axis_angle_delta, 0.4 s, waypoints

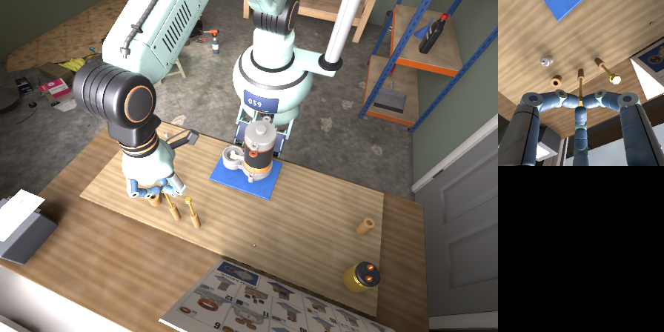R 600 -44 969, 0 0 -100, 90 44 0, 7, tips 0 -11 132, 9 6 132, -10 6 132. Base. Camera 782 206 1438, -54 -17 -82, -36 93 4

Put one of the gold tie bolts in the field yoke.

position: -0.4 0.4 6.7; rotation: 0.00 -0.03 1.00 3.2; gripper: 0.0; thumb: 0.0 0.7 -0.4; index: -0.9 -0.6 -0.7; middle: 0.9 -0.5 -0.7
